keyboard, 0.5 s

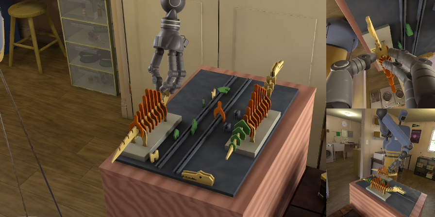R -39 791 1396, -16 90 -40, 67 -20 -71, 18, tips 0 -21 176, 15 24 178, -15 15 176. Base. Camera 927, -3 53 85, 100 5 0

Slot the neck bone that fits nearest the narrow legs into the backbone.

> f4 q1 l1 x15
